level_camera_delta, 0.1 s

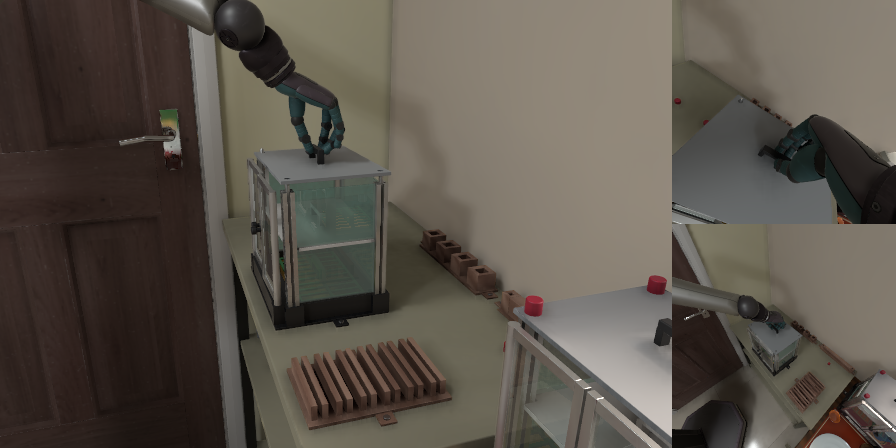R -39 227 995, 2 100 6, 96 -3 27, 7, tips 15 38 125, 22 60 127, 4 61 125, -13 61 121, -27 77 109. Base. Camera 506, 0 35 94, 100 1 0

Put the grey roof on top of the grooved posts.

R500508501500500500493t497503499i499490497m500498501r500498500l500500500 B500500500
